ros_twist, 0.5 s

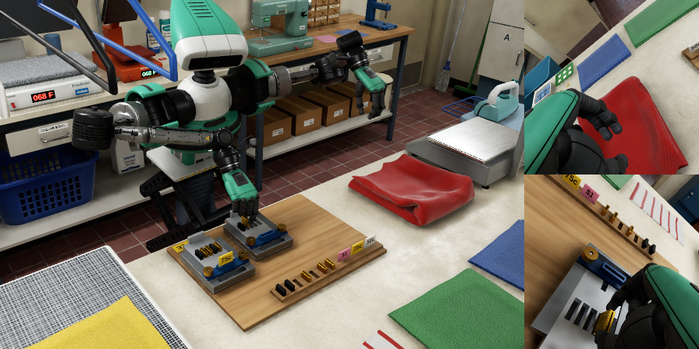R 455 -159 69, -1 0 -100, 99 -10 -1, 14, tips 15 26 124, 15 65 125, 7 45 63, -10 42 56, -22 42 51. L 482 304 264, 1 0 -100, -100 0 -1, 24, tips 15 -28 124, 24 -66 125, 7 -66 125, -10 -40 66, -22 -39 60. Base. Camera 1347 -924 870, -64 59 -49, 67 74 2

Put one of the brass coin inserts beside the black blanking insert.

right_twist: {linear: {x: 0.003, y: -0.004, z: -0.017}, angular: {x: 0.00, y: 0.00, z: 0.00}}
right_gripper: {position: 0.000}
right_thumb: {thumb_x: 0.000, thumb_y: 0.000, thumb_z: 0.000}
right_index: {index_x: 0.000, index_y: 0.000, index_z: 0.000}
right_middle: {middle_x: 0.000, middle_y: 0.000, middle_z: 0.000}
right_ring: {ring_x: 0.000, ring_y: 0.000, ring_z: 0.000}
right_little: {little_x: 0.000, little_y: 0.000, little_z: 0.000}
left_twist: {linear: {x: 0.000, y: 0.000, z: 0.000}, angular: {x: 0.00, y: 0.00, z: 0.00}}
left_gripper: {position: 0.024}
left_thumb: {thumb_x: 0.000, thumb_y: 0.000, thumb_z: 0.000}
left_index: {index_x: 0.000, index_y: 0.000, index_z: 0.000}
left_middle: {middle_x: 0.000, middle_y: 0.000, middle_z: 0.000}
left_ring: {ring_x: 0.000, ring_y: 0.000, ring_z: 0.000}
left_little: {little_x: 0.000, little_y: 0.000, little_z: 0.000}
cmd_vel: {linear: {x: 0.000, y: 0.000}, angular: {z: 0.000}}
